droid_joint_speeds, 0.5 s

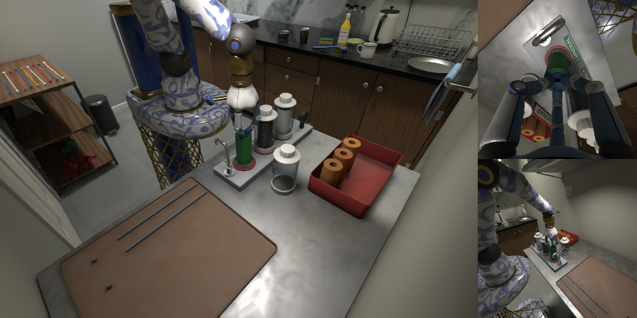R joints 66 26 72 124 -31 52 -92, 412 -29 173, 0 0 -100, -45 89 0, 12, tips 0 -14 146, 13 7 146, -12 7 146. Torso joints 578. Base. Camera 818 -453 582, -53 52 -67, 73 69 -4

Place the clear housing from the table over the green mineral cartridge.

[0.04, 0.04, 0.19, -0.26, 0.05, 0.32, -0.39, 0.69, 0.000, -0.036, 0.002, 0.032, 0.018, 0.002, -0.032, 0.019, 0.002, 0.000, 0.000, 0.000, 0.000]
